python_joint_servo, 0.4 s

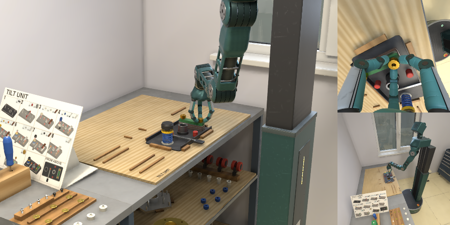R joints 47 19 79 -7 -58 -169, 397 -359 850, 0 0 -100, -55 84 0, 26, tips 0 -21 153, 19 11 152, -19 11 152. Torso joints 755. Base. Camera -611 1579 1629, 49 -81 -33, -86 -52 0
arm.servo_j([0.825, 0.330, 1.383, -0.123, -1.021, -2.950])
arm.gripper.move(0.026)
arm.move_thumb(0.000, -0.021, 0.153)
arm.move_index(0.019, 0.011, 0.152)
arm.move_middle(-0.019, 0.011, 0.152)
torso.move(0.755)
base.move(0.000, 0.000, 0.000)

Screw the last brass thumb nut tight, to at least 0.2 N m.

arm.servo_j([0.825, 0.331, 1.384, -0.123, -1.021, -2.951])
arm.gripper.move(0.004)
arm.move_thumb(0.000, 0.003, 0.141)
arm.move_index(-0.008, -0.004, 0.136)
arm.move_middle(0.008, -0.005, 0.136)
